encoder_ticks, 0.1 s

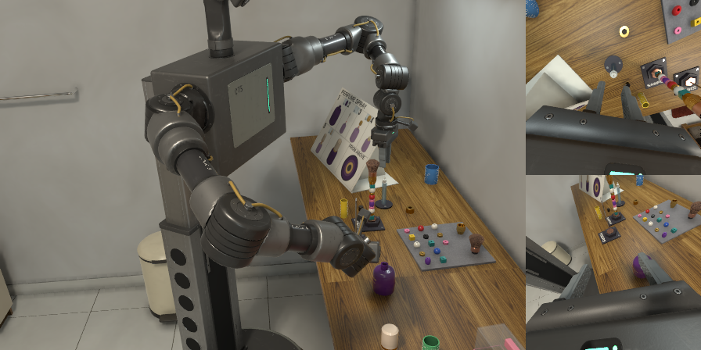R joints 75 38 -107 98 -25 30 -133, 445 -72 166, -27 82 -51, 95 31 0, 85. L joints 106 71 -128 127 -68 -9 -40, 351 441 166, 0 0 -100, -4 -100 0, 30. Torso joints 836. Base. Camera 821 -1089 907, -47 76 -44, 87 50 -7
2905,2481,826,3166,1764,2387,531,85,3250,2853,587,3488,1278,1942,1589,30,836,0,0,2048

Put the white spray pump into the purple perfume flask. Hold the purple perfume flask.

2811,2491,860,3111,1853,2392,531,85,3250,2853,587,3487,1279,1942,1588,30,836,0,0,2048
